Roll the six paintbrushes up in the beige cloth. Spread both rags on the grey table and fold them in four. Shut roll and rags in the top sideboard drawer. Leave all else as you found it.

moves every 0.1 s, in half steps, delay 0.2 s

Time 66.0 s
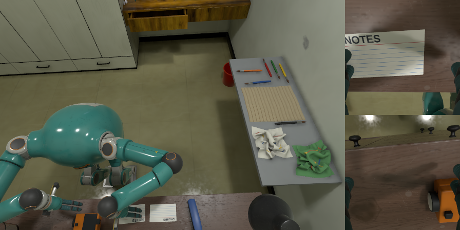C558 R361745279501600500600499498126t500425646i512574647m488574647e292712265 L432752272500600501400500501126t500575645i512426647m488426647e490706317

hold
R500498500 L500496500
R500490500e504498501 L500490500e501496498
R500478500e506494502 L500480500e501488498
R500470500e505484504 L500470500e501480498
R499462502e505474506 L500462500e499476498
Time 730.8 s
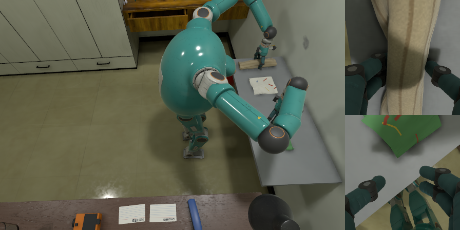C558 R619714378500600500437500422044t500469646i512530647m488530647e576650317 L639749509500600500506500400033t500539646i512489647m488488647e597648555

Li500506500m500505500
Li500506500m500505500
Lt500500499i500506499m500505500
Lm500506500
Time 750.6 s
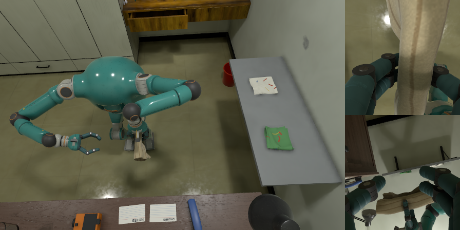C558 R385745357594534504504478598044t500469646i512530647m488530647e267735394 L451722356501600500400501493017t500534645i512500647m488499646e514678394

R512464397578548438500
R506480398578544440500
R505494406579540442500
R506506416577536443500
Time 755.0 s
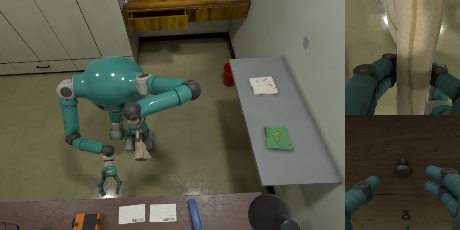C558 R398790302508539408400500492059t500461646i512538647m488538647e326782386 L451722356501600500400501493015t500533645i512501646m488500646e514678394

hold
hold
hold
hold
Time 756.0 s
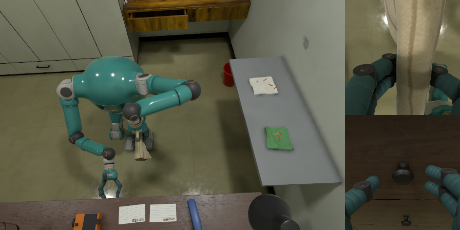C558 R398791298507537407400500492059t500461646i512538647m488538647e330784388 L451722356501600500400501493015t500533645i512501646m488500646e514678394

R501504490
R501502490500500500500
R501504490
R501504490
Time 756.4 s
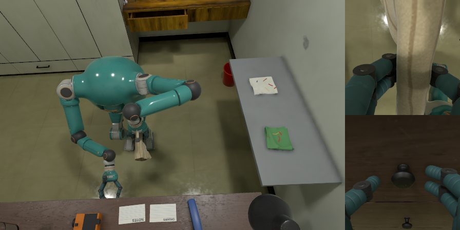C558 R398792296506537407400501493059t500461646i512538647m488538647e332785389 L451722356501600500400501493015t500533645i512501646m488500646e514678394

R501504490
R501504490
R501504490
hold
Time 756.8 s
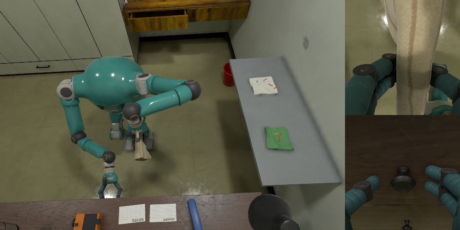C558 R398793294507537408400500493059t500461646i512538647m488538647e333784388 L451722356501600500400501493015t500533645i512501646m488500646e514678394

R500500500
hold
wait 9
Rt500502500i500498500m500498500
Rt500505500i500495500m500495500
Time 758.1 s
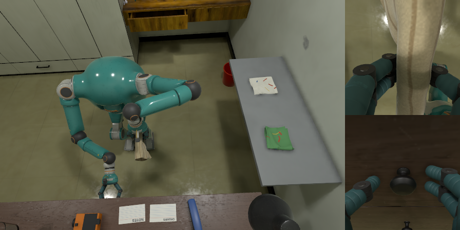C558 R398794293507537407400500493059t500461646i512538647m488538647e333784388 L451722356501600500400501493015t500533645i512501646m488500646e514678394

Rt500505500
Rt500505500i500495500m500495500
Rt500505500i500495500m500495500
Rt500505500i500495500m500495500
Rt500505500i500495500m500494500
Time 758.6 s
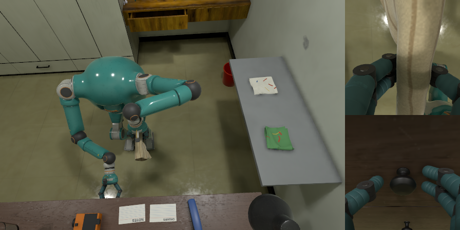C558 R398794293506537407400500493049t500467646i512533647m488533647e333784388 L451722356501600500400501493015t500533645i512501646m488500646e514678394

Rt500505500i500495500m500494500
Rt500505500i500495500m500494500
Rt500505500i500495500m500494500
Rt500505500i500495500m500494500
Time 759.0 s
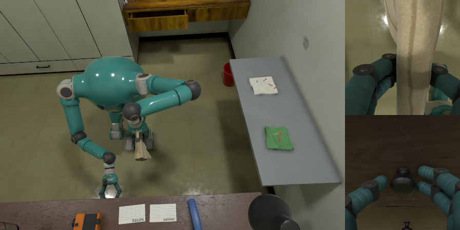C558 R398794293507537408400500493037t500473646i512528647m488526647e333784388 L451722356501600500400501493015t500533645i512501646m488500646e514678394

Rt500505500i500495500m500494500
Rt500500499i500495500m500499500
Rt500500499i500495500m500500499
Ri500495500
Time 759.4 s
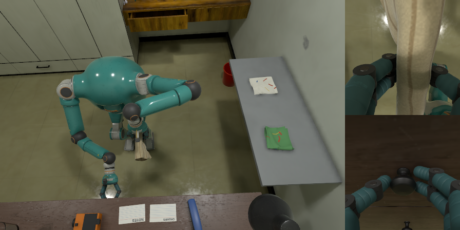C558 R398794293507537408400500493028t500476646i512522647m488522648e333784388 L451722356501600500400501493015t500533645i512501646m488500646e514678394

Ri500495500
Rt500500501i500495500
Ri500494500
Rt500508498i500495498m500494498
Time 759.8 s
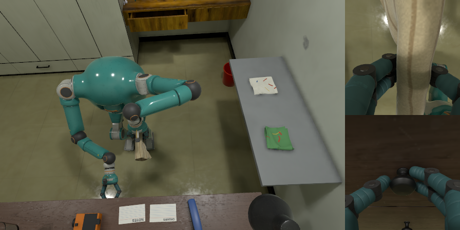C558 R398794293507537408400500493027t500475645i512517647m488523647e333784388 L451722356501600500400501493015t500533645i512501646m488500646e514678394

Rt500517494i500490495m500487496
Rt500522490i500486493m500483494
Rt500522490i500485493m500482494
Rt500524489i500484493m500480493
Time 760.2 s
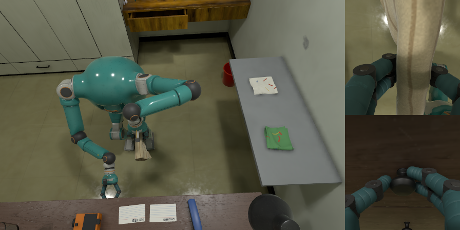C558 R398794293507537407400500493022t500478645i512513646m488522646e333784388 L452722356501600500400501493015t500533645i512501646m488500646e514678394

Rt500526488i500482492m500477492
Rt500526487m500477491
Ri500483492
hold
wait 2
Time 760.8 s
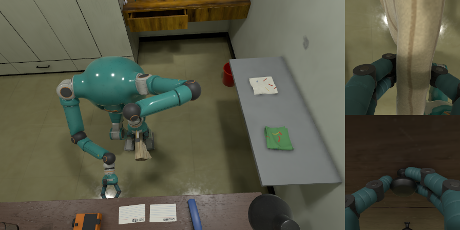C558 R399794292507538408400501493020t500479644i512511645m488521646e333784388 L452722356501600500400501493015t500533645i512501646m488500646e514678394

hold
hold
hold
hold
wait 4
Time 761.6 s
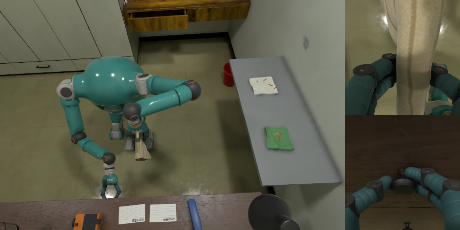C558 R399794292507538408400501493020t500479644i512511645m488521646e333784388 L452722356501600500400501493015t500533645i512501646m488500646e514678394

hold
hold
hold
Ri500484493
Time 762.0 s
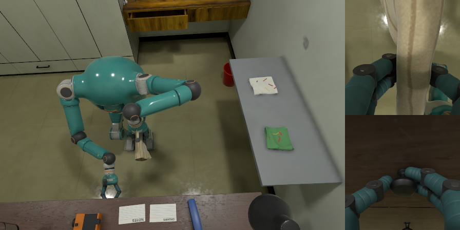C558 R399794292507538408400501493020t500479644i512511645m488521646e333784388 L452722356501600500400501493015t500533645i512501646m488500646e514678394

hold
hold
hold
hold
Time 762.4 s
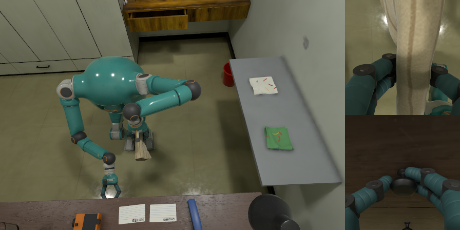C558 R399794292507538408400501493020t500479644i512511645m488521646e333784388 L452722356501600500400501493015t500533645i512501646m488500646e514678394

hold
hold
hold
hold
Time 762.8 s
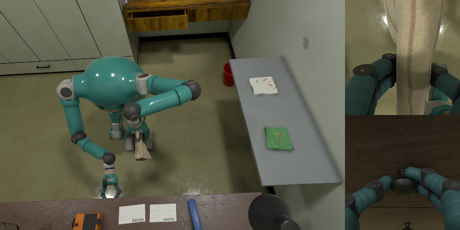C558 R399794292507538408400501493020t500479644i512511645m488521646e333784388 L452722356501600500400501493015t500533645i512501646m488500646e514678394

hold
Ri500482492m500478492
R499498506
R497498510
R498500514
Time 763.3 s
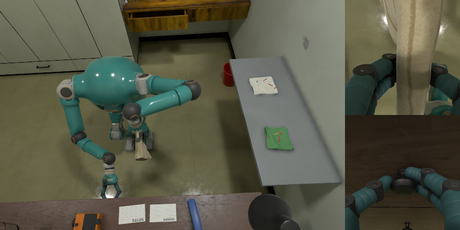C558 R399794292507538408400501493020t500479644i512511645m488521646e333784388 L452722356501600500400501493015t500533645i512501646m488500646e514678394

R499500518
R498500527 Lm500508496
R499500533
R498500541
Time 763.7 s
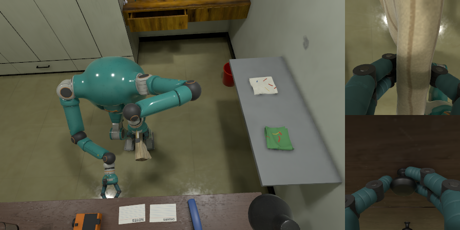C558 R398794293507537407400500493020t500479644i512512646m488521646e333784388 L452722355501600500400501493015t500532645i512501646m488500646e514678394

R498500545
R499500547
R498500545
R498500545
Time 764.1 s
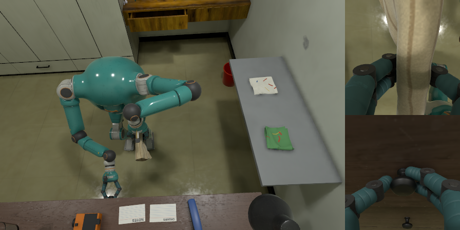C558 R398794297507537407400500493020t500479644i512512646m488521646e332786391 L452722355501600500400501493015t500532645i512501646m488500646e514678394

R498500545
R498500545
R498500545
R498500545
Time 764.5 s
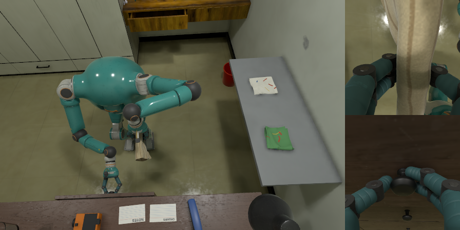C558 R398794303507537407400500493020t500479644i512512646m488521646e331788395 L452722355501600500400500493015t500532645i512501646m488500646e514678394

R499500547
R499500547
R498500545
R498500545
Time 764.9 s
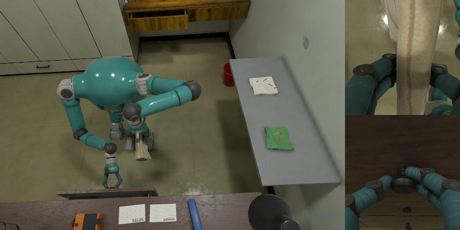C558 R398794309507537407400500493020t500479644i512512646m488521646e331790399 L452722355500600500400500493014t500532645i512501646m488500646e514678394

R498500545
R499500547
R498500545
R498500545
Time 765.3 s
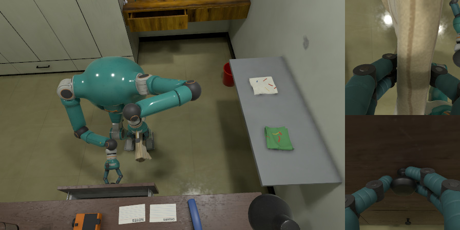C558 R398794315507537407400500493020t500479644i512512646m488521646e330792403 L452722355500600500400500493014t500532645i512502646m488500646e514678394

R500500544
R501500546
R499500547
R499500547
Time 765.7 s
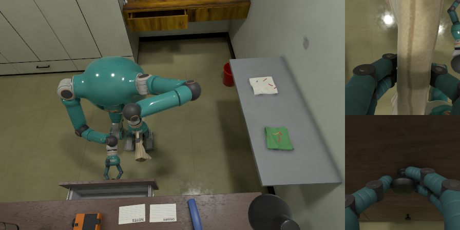C558 R398794321507537407400500493020t500479644i512512646m488522646e330794407 L452722355500600500400500493014t500532645i512502646m488500646e514678394

R500500544
R500500544
R501500546
R501498546
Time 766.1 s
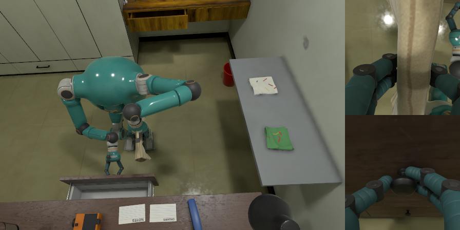C558 R398794327507537407400500493020t500479644i512512646m488522646e329795412 L452722355501600500400500493014t500532645i512502646m488500646e514678394

R499498547
R501500546
R501500546
R500498544
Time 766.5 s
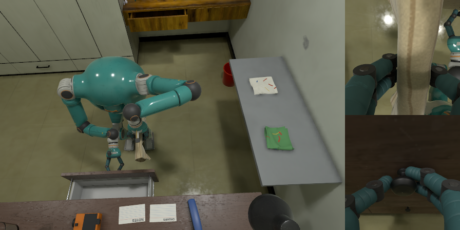C558 R397794333507537407400500493020t500479644i512512646m488522646e329797416 L452722355501600500400500493014t500532645i512502646m488500646e514678394

R500498544
R501500546
R501500546
R500498542
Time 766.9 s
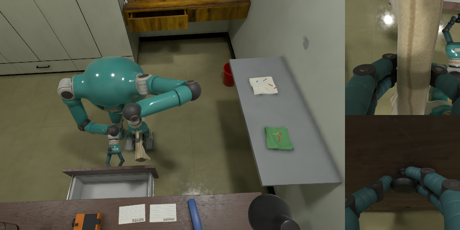C558 R397794339507537407400500493020t500479644i512512646m488522646e329798421 L452722355501600500400501493014t500532645i512502646m488500646e514678394

R501498536
R501498532
R500498528
R501498524
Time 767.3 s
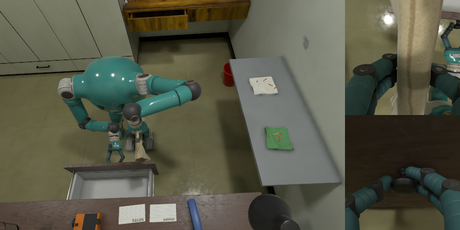C558 R397794344507537407400500493020t500479644i512512646m488522646e328798425 L452722355501600500400501493014t500532645i512502646m488500646e514678394

hold
hold
hold
hold
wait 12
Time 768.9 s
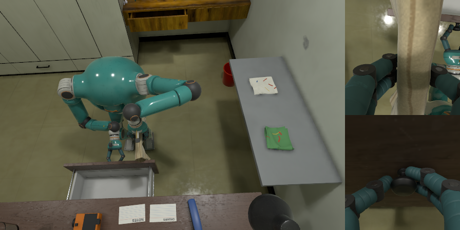C558 R397794346507537407400500493020t500479644i512512646m488522646e328798426 L452722355501600500400501493014t500532645i512502646m488500646e514678394

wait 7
R501498520
R501498524
R500498528
R500498530
R500498530
R500500528
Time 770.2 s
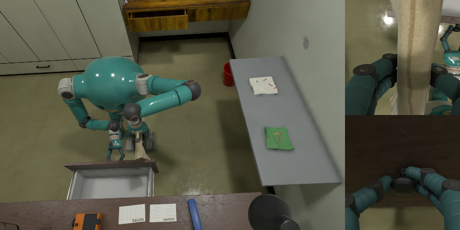C558 R397794347507537407400500493020t500479644i512512646m488522646e328799427 L452722355501600500400501493014t500532645i512502646m488500646e514678394

R500500528
R500498528
R500498530e498500512
R500500530
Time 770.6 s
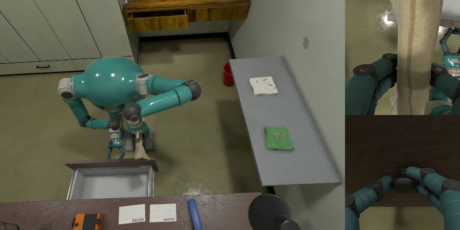C558 R397794349507537407400500493020t500479644i512512646m488522646e328799429 L452722355501600500400501493014t500532645i512502646m488500646e514678394

R500500528
R500498528
R500498530
R500500530
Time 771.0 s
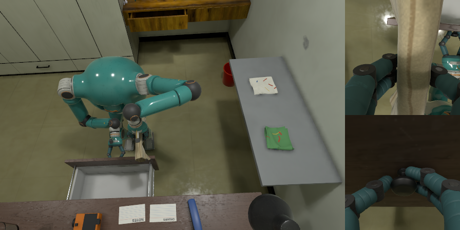C558 R397794352507537407400500493020t500479644i512512646m488522646e327799430 L451722355501600500400501493014t500532645i512502646m488500646e514678394

R500500530
R500500528
R500500528
R500500530
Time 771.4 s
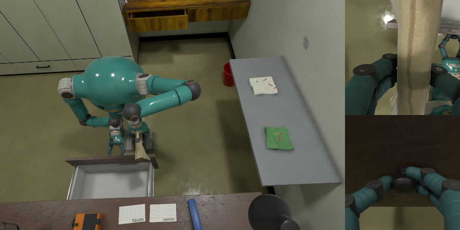C558 R397794354507537407400500493020t500479644i512512646m488522646e327799432 L452722355501600500400501493014t500532645i512502646m488500646e514678394

R500500530
R500500530
R500500528e497500510
R500500528
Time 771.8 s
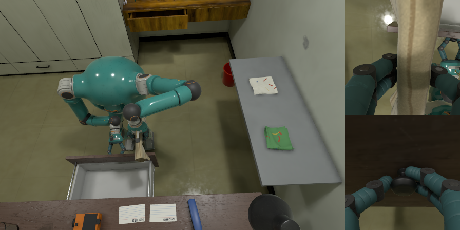C558 R397794357507537407400500493020t500479644i512512646m488522646e327799434 L452722355501600500400501493014t500532645i512502646m488500646e514678394

R500500528
R500500530
R500500530
R500500530
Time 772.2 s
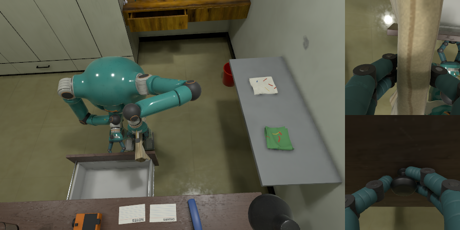C558 R397794359507537407400500493020t500479644i512512646m488522646e326799435 L451722355501600500400501493014t500532645i512502646m488500646e514678394

R500500530
R500500530
R500500528
R500500528
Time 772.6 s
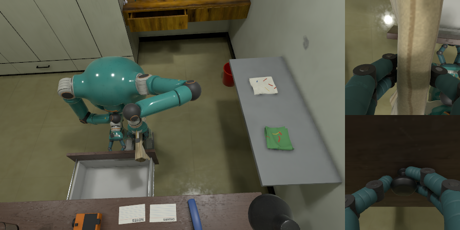C558 R397794362507537407400500493020t500479644i512512646m488522646e326799437 L452722355501600500400501493014t500532645i512502646m488500646e514678394

R500500526
hold
R501500520
hold
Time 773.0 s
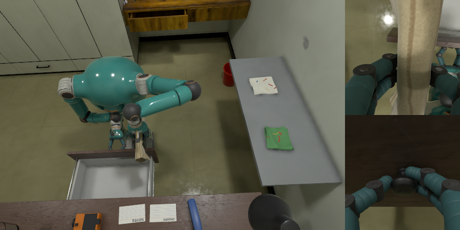C558 R397794364507537407400500493020t500479644i512512646m488522646e326799439 L452722355501600500400501493014t500532645i512502646m488500646e514678394

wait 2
L496500499500494500500
L491502493500486500500
R500500516 L490504489500482500500
L490502489500482500500
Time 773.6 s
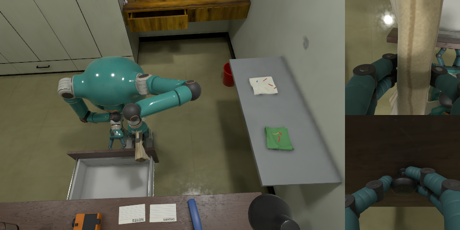C558 R397794364507537407400500493020t500479644i512512646m488522646e326799439 L451723355501600500400501491014t500532645i512502646m488500646e514678394

L488502490500482500500
L488504490500482500500
L488504490500480500500
L488504488498480502500
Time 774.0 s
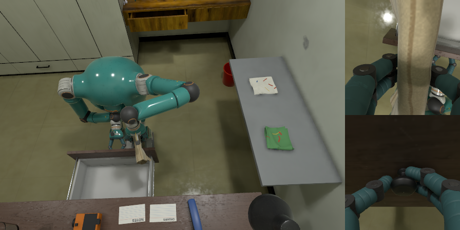C558 R397794364507537407400500493020t500479644i512512646m488522646e326799439 L449724352501600500403501478014t500532645i512502646m488500646e512677391

L488504488498480502500
R500500514 L488504488500480500500
L488504488500478500500
L488504486500478500500
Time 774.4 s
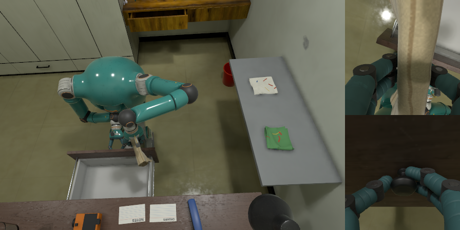C558 R397794364507537407400500493020t500479644i512512646m488522646e326799439 L446725349500600500407500463014t500532645i512502646m488500646e510677389

L486504486500478500500
L486504486500478500500
L486504486500476500500e487492492
L486504486500476502500e485490492
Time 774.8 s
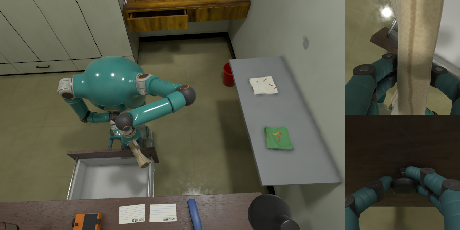C558 R397794364507537407400500493020t500479644i512512646m488522646e326799439 L444726346500600500414500448014t500532645i512502646m488500646e507677385

R500500512 L486504486500476502500
L484506486500478500500
L482510486500478500500
L482510486498476500500
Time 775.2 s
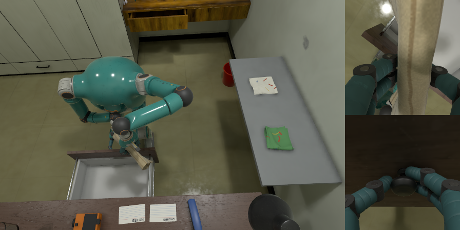C558 R397794364507537407400500493020t500479644i512512646m488522646e326799439 L441728342500600500425500434014t500532645i512502646m488500646e504675383

R502500512 L482512488498476500500
L480512489500476500500
L478512487500476500500
L478512487500476500500
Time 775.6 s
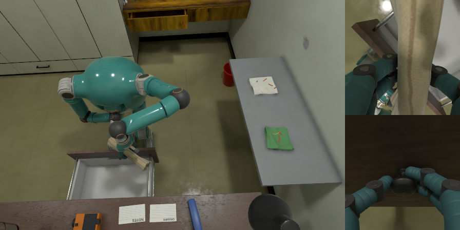C558 R397794364507537407400500493020t500479644i512512646m488522646e326799439 L437730339500600500438500421014t500532645i512502646m488500646e500675380

L480512489500478502500
L480512489500478502500
R499500510 L480512489500478500500
Re498498498 L480512489500478500500
